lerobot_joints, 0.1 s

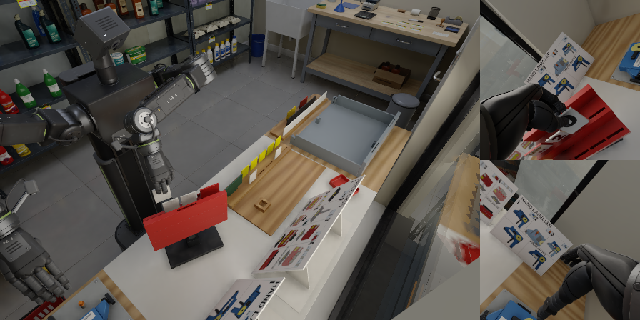R joints -20 127 19 76 125 -57 0, 551 -462 403, 0 0 -100, 100 0 0, 81, tips 13 -10 103, 18 89 104, 3 90 105, -11 90 102, -24 88 86. L joints 119 -2 -98 84 88 -71 69, 485 -158 319, -4 3 -100, -94 34 5, 0, tips 12 -33 105, 21 -45 106, 5 -46 105, -8 -35 47, -18 -35 43. Torso joints 761. Base. Camera 970 -412 937, -43 56 -70, 78 62 2
{"right_j1.pos": -19.6, "right_j2.pos": 127.4, "right_j3.pos": 19.2, "right_j4.pos": 75.9, "right_j5.pos": 124.7, "right_j6.pos": -57.0, "right_j7.pos": 0.0, "right_grip.pos": 100, "right_thumb_x.pos": 12.5, "right_thumb_y.pos": -10.4, "right_thumb_z.pos": 103.3, "right_index_x.pos": 17.7, "right_index_y.pos": 89.0, "right_index_z.pos": 104.3, "right_middle_x.pos": 3.3, "right_middle_y.pos": 89.6, "right_middle_z.pos": 105.3, "right_ring_x.pos": -10.5, "right_ring_y.pos": 89.9, "right_ring_z.pos": 102.2, "right_little_x.pos": -23.7, "right_little_y.pos": 87.9, "right_little_z.pos": 85.8, "left_j1.pos": 118.8, "left_j2.pos": -2.1, "left_j3.pos": -98.4, "left_j4.pos": 84.1, "left_j5.pos": 87.5, "left_j6.pos": -70.7, "left_j7.pos": 69.4, "left_grip.pos": 0, "left_thumb_x.pos": 12.4, "left_thumb_y.pos": -33.5, "left_thumb_z.pos": 104.8, "left_index_x.pos": 20.6, "left_index_y.pos": -45.3, "left_index_z.pos": 105.6, "left_middle_x.pos": 5.5, "left_middle_y.pos": -46.1, "left_middle_z.pos": 105.3, "left_ring_x.pos": -8.5, "left_ring_y.pos": -35.2, "left_ring_z.pos": 47.1, "left_little_x.pos": -18.3, "left_little_y.pos": -35.5, "left_little_z.pos": 42.9, "t1.pos": 761.2, "forward.pos": 0.0, "left.pos": 0.0, "turn_left.pos": 0.0}

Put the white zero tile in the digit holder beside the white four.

{"right_j1.pos": -19.6, "right_j2.pos": 127.5, "right_j3.pos": 19.3, "right_j4.pos": 75.9, "right_j5.pos": 124.8, "right_j6.pos": -57.1, "right_j7.pos": 0.1, "right_grip.pos": 100, "right_thumb_x.pos": 12.5, "right_thumb_y.pos": -10.3, "right_thumb_z.pos": 103.3, "right_index_x.pos": 17.8, "right_index_y.pos": 89.0, "right_index_z.pos": 104.3, "right_middle_x.pos": 3.3, "right_middle_y.pos": 89.6, "right_middle_z.pos": 105.3, "right_ring_x.pos": -10.6, "right_ring_y.pos": 89.9, "right_ring_z.pos": 102.2, "right_little_x.pos": -23.7, "right_little_y.pos": 87.8, "right_little_z.pos": 85.8, "left_j1.pos": 118.8, "left_j2.pos": -8.4, "left_j3.pos": -98.7, "left_j4.pos": 79.3, "left_j5.pos": 84.9, "left_j6.pos": -68.2, "left_j7.pos": 71.1, "left_grip.pos": 0, "left_thumb_x.pos": 14.2, "left_thumb_y.pos": -44.6, "left_thumb_z.pos": 100.9, "left_index_x.pos": 19.1, "left_index_y.pos": -39.9, "left_index_z.pos": 103.6, "left_middle_x.pos": 4.9, "left_middle_y.pos": -40.3, "left_middle_z.pos": 102.5, "left_ring_x.pos": -8.6, "left_ring_y.pos": -35.3, "left_ring_z.pos": 46.8, "left_little_x.pos": -18.0, "left_little_y.pos": -35.5, "left_little_z.pos": 43.0, "t1.pos": 760.5, "forward.pos": -0.1, "left.pos": 0.0, "turn_left.pos": 0.0}
